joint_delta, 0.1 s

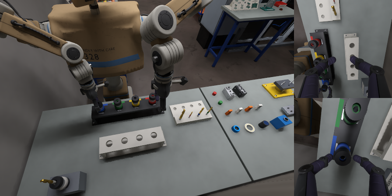R joints 131 -4 -122 121 -42 19 -160, 275 -76 153, 1 0 -100, 98 20 1, 49, tips 0 -33 146, 0 32 146. L joints 135 16 -123 88 -74 43 -26, 417 210 291, 0 0 -100, 100 -3 0, 33, tips 0 25 146, 0 -25 147. Torso joints 546. Base. Camera 702 96 738, -58 13 -81, 19 98 2

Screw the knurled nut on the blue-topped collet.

R500500499499502501480501t500501500i500499500 L500500500500500500500501t500501500i500499500 B500500500
